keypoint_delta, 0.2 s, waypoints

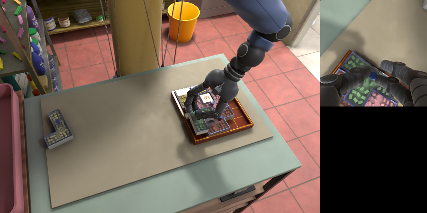R 160 723 496, -46 87 -19, -71 -23 67, 11, tips 0 -16 175, 15 23 178, -15 13 174. Base. Camera 828, 3 81 58, 100 -4 0

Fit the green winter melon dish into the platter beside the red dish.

R499500501495498506511504490t500508497i500500500m500488494 B500500500
